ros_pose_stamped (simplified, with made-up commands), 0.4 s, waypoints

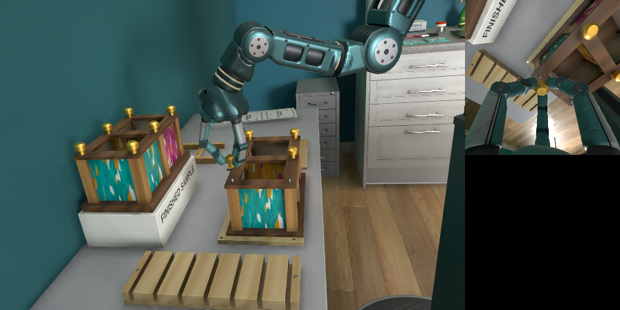R 144 494 191, 0 -1 -100, -34 -94 1, 20, tips 0 -19 152, 15 9 153, -16 9 152. Base. Camera -560 735 525, 86 -30 -40, -37 -92 -11
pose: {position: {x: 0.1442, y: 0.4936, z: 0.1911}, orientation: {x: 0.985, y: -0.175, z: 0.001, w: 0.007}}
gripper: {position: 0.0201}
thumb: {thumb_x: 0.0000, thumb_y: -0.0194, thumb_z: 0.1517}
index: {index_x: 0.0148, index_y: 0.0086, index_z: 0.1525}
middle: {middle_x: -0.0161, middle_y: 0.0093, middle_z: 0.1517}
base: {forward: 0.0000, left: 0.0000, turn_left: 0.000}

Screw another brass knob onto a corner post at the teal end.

pose: {position: {x: 0.1404, y: 0.4986, z: 0.1791}, orientation: {x: 0.985, y: -0.171, z: -0.001, w: 0.003}}
gripper: {position: 0.0051}
thumb: {thumb_x: 0.0000, thumb_y: -0.0122, thumb_z: 0.1485}
index: {index_x: 0.0037, index_y: 0.0021, index_z: 0.1469}
middle: {middle_x: -0.0060, middle_y: 0.0038, middle_z: 0.1466}
base: {forward: 0.0002, left: 0.0000, turn_left: 0.000}
